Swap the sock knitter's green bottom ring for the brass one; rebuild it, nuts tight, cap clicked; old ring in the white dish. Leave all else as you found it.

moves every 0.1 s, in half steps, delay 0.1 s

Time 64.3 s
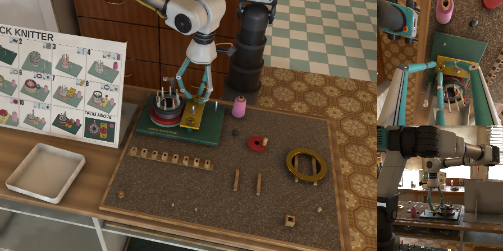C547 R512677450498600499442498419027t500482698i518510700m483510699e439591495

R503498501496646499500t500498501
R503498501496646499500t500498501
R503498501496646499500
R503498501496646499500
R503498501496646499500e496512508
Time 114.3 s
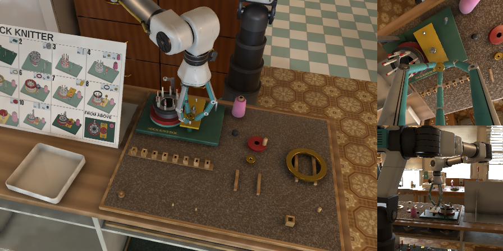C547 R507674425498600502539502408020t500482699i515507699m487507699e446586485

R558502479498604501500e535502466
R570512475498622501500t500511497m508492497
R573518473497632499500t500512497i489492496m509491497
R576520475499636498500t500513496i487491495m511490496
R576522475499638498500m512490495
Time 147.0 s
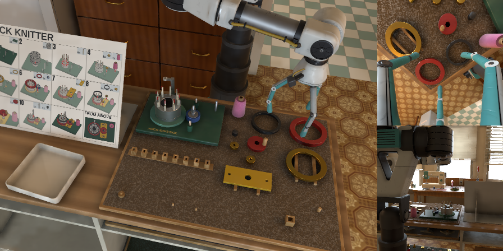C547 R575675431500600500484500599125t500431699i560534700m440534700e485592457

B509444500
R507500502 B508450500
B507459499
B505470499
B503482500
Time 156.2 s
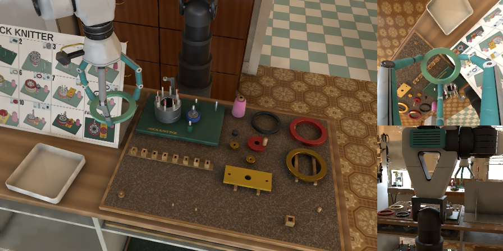C547 R454647400501600502496498600105t500444699i551530699m447531699e407578475

R398568465498506501500
R397568469498506501500
R399570469498506501500
R402570470
R402568470498506501500
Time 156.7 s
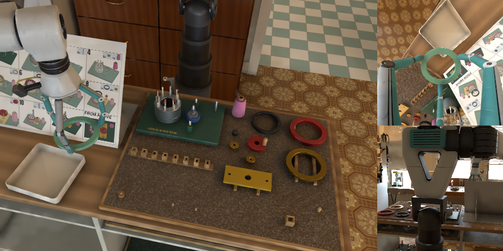C547 R431664392501600501500499600105t500444699i551530699m448531699e405586477

R402568472
R415564476499506503500
R431558480
R457548488
R479538495
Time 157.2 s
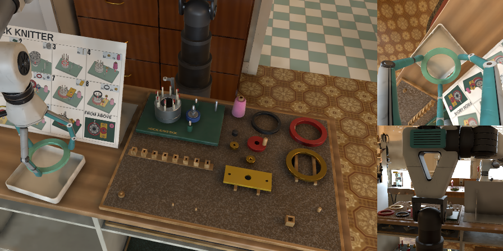C547 R413678387501600501503499600105t500444699i552530699m448531699e409593475

R494522500
hold
hold
hold
hold
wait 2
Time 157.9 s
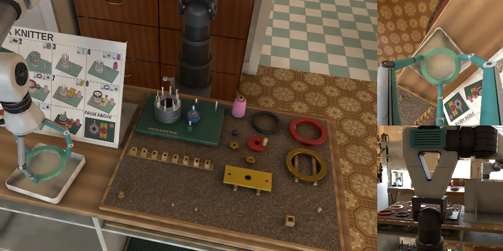C547 R412682387500600501503499600105t500444699i552530699m448531699e409595475

hold
hold
R503492503
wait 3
R510508503
R514522503
R515538505
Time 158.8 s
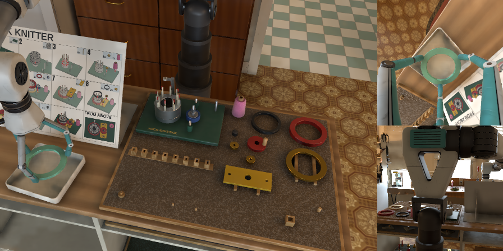C547 R413683387500600501503499600105t500444699i552530699m448531699e410595475

R510544503
R506540504
R503528503
R501512504
R501502504
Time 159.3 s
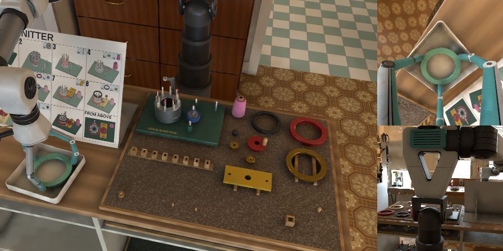C547 R414691387500600501503499600105t500444699i551530699m448531699e412599474

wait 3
R503498503t499517499i476487498m524486498
R503496503t500506500i492496500m508495500
Rt500499500i501500500m499500500
R503492503t500499500i501501500m499501500
R503482503t500499500i501501500m499501500
R503470503t500498500i501501500m498501500
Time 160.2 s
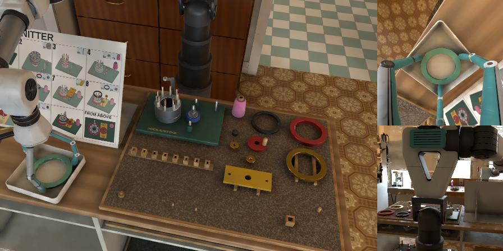C547 R414692387500600501503499600110t500442699i554531699m446532699e412599474

R501464502t500493500i504502500m496502500
R501466502i503501500m498501500
R503476501t500497500i501500500m500499500
R503486503
Rm501499500
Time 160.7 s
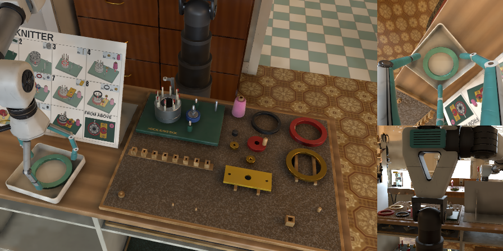C547 R414686387500600500503500600118t500435699i557533699m443533699e410597475

hold
hold
R507482502t500495500i504502500m496502500
R514470503
R536460506m497502500
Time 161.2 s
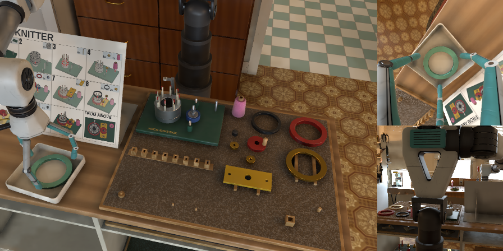C547 R414685387500600501503499600122t500433699i558534699m442533699e410596475

R561460510
R587462511
R607464512
R617464513
R622462513e524480483
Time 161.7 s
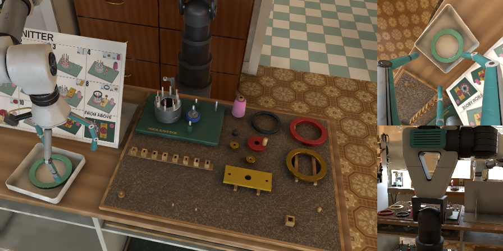C547 R430677388500600500503500600125t500431699i560535699m440534699e409592475

R622464513
R623464515
R624464514
R624464514
R622462513
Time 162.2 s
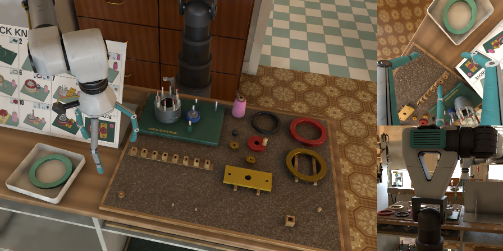C547 R459669391500600500503500600125t500431699i560535699m440534699e418588469

R622462513
R622464513
R622466513
R613468512
R600470511497500499500
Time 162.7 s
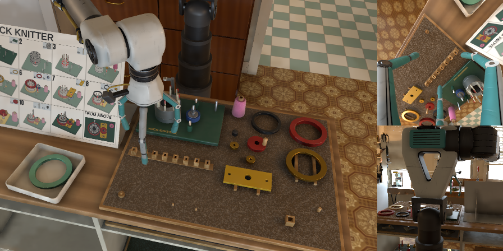C547 R483662393500600501503499600125t500431699i560535699m440534699e428585464

R576476509
R554482508
R530490506500500500500
hold
hold
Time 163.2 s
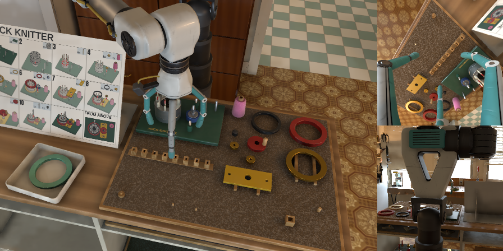C547 R496658394500600500503500600125t500431699i560535699m440534699e437583461

R503498501
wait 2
B500509500
B500524500
B500539499
B500549499
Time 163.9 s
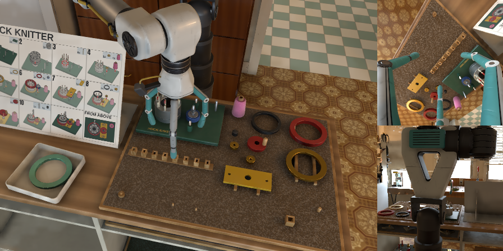C547 R501658393501600500504500600125t500431699i560535699m440534699e447583459

B500553500
B500550500
B500539500
B499524500
hold
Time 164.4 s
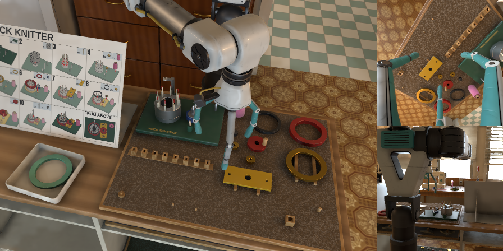C547 R529658387499600500503500600125t500431699i560535699m440534699e468583454

hold
hold
hold
hold
hold
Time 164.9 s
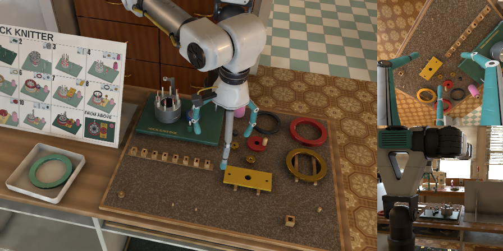C547 R526658387501600500504500600125t500431699i560535699m440534699e467583455

hold
hold
hold
hold
R515502505 B500500500
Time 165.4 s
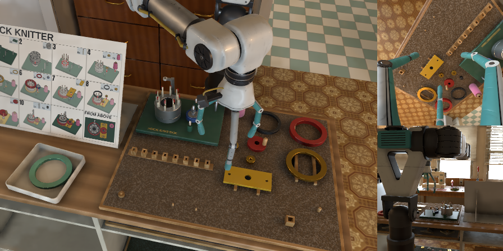C547 R529658387500600500503500600125t500431699i560535699m440534699e469583454

R532508507500502500500
R560516512500504500500
R582524515500506500500
R599530519500508500500
R610534521500508500500
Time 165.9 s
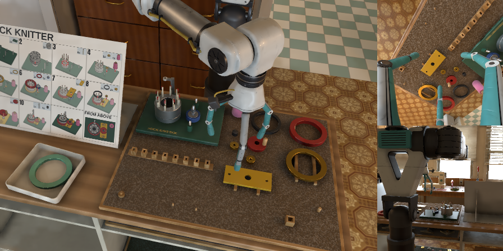C547 R537661388500600500505500600125t500431699i560535699m440534699e475584453

R617534523498508501500
R619536522498508501500
R620536524500508500500
R617536523500508500500
R617534523500508500500
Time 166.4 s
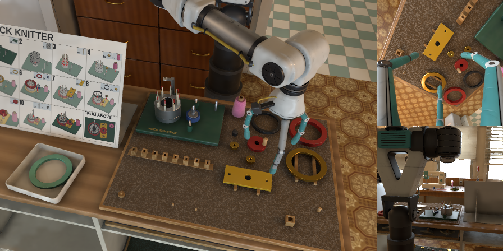C547 R564670393500600500512500599125t500431699i560535699m440534699e499590451

R613534523498508501500
R599534519498508501500
R581536517497506499500
R551538511
R528534507
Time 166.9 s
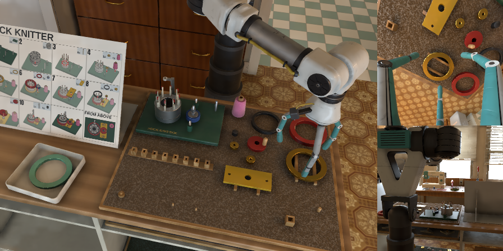C547 R586678397500600500518500598125t500431699i560535699m440534699e518594454

R510522503
hold
hold
R499498503500500500500
hold
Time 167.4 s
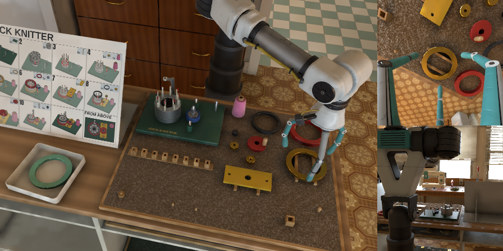C547 R588682397500600500518500598125t500431699i560535699m440534699e520596455

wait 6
R501510502e505534509
R500514500e507546512
R498514501500502500500
hold
hold
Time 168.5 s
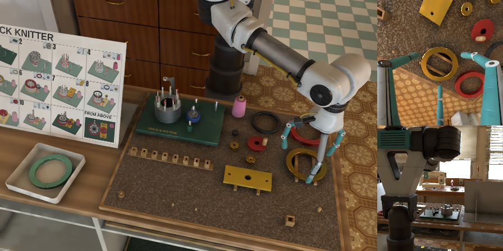C547 R588684397500600500518500598126t500431699i560535699m440534699e521602456

hold
hold
R497498503 B500501500
R493498505 B500503500
R487498505 B500506500
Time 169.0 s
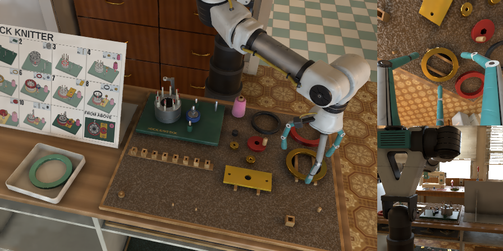C547 R588684397500600500519500598126t500431699i560535699m440534699e520602456

R483498506 B499509500
R479500506 B499511500
R477500508 B500512500
R470500507 B500513500
R467498508 B499514500
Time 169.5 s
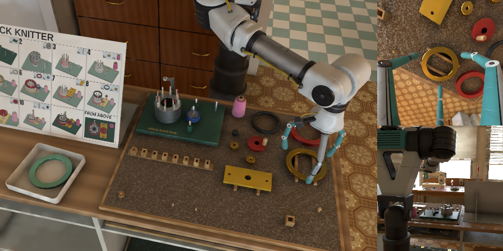C547 R589684397500600499519501598126t500431699i560535699m440534699e519603453

R465498509 B499515500
R466498510 B499515500
R465498509 B499515500
R467498508 B500514501
R469498507 B500513501
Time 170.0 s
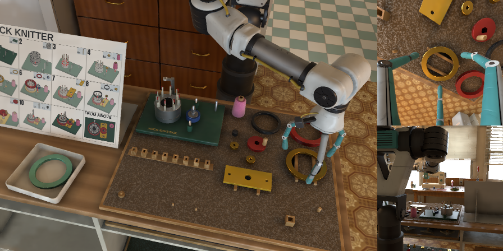C547 R589684397500600499519501598126t500431699i560535699m440534699e517605451

R473498508 B499512500
R475498507 B499510500
R481498507 B500508500
R484498504 B500506500
R489498504
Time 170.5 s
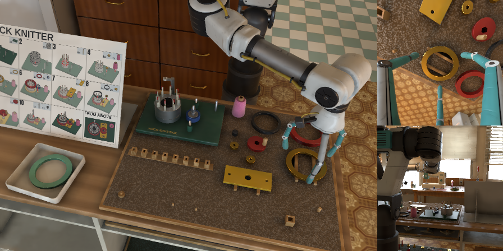C547 R589684397500600499519500598126t500431699i560535699m440534699e516605450

B500501500
hold
R498498501
hold
hold
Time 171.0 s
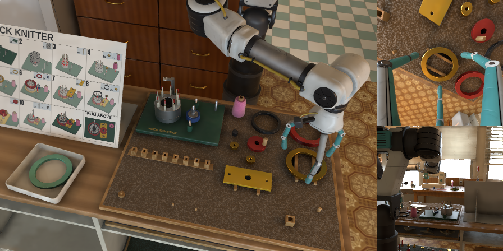C547 R588684397500600500519500598126t500431699i560535699m440534699e515605450

R503506501
R504516499
R504522499
R504520499
R503512501
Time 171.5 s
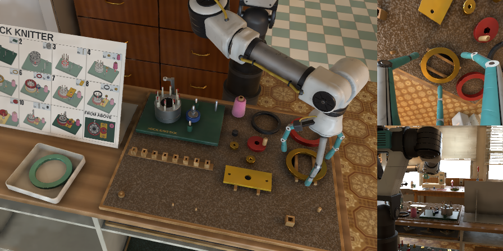C547 R588688397500600500519500598126t500431699i560535699m440534699e517607450

hold
hold
hold
Rt500504500i497498500m503498500
Rt500510500i492495500m508496500
Rt500514500i489494500m511494500
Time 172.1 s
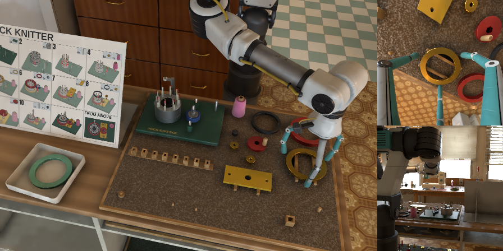C547 R588688397500600500519500598117t500436699i556532699m444532699e517607450

Rt500514500i489494500m511494500
Rt500503501i496498501m505497501
Rt500510500i486492500m515491500
Rt500518499i476486498m525485498
Rt500522498i473485497m528484497
hold
Rt500520499i474485498
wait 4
R503500503
hold
hold
R501486502
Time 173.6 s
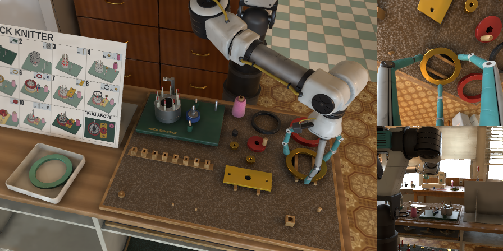C547 R588688397500600500519500598105t500443699i551529699m448531699e517607450

R498474505500498500500
R479460512500496500500
R454452521500492500500
R423452534500488500500i473486498m527483498
R399456545500484500500
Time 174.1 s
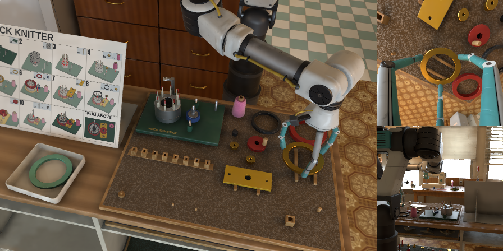C547 R584682399500600499516500599105t500443699i551529699m448531699e512605450

R387460552500484500500
R381464554503482501500
R381464554503482501500
R381464554503482501500
R382464556503482501500
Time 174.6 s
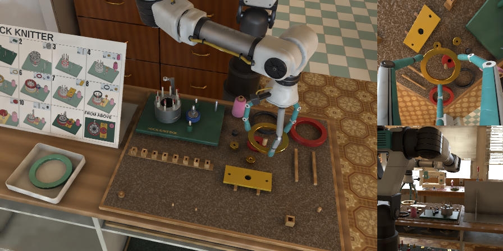C547 R558675410501600499502501600105t500443699i551530699m447531699e484602454

R382464556503482501500
R384464555503482501500
R383464553501482502500
R383464553501482502500
R384464555502482499500
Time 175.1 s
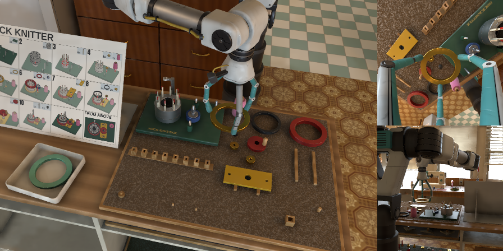C547 R529667423500600499487501599105t500443699i551530699m447531699e454597471

R384464555502482499500
R384464555503482501500
R383464553501482502500
R385466553501482502500
R394480549501484502500
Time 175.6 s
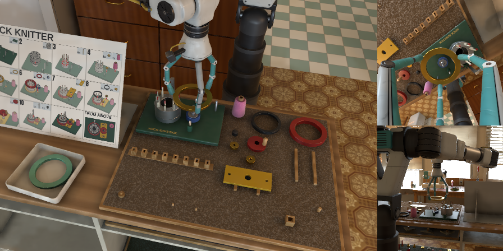C547 R505660433501600499475501597105t500443699i551530699m447531699e438594487

R409496544501486502500
R440514528
R471524515500494500500
R493520505m528484498
R501510502
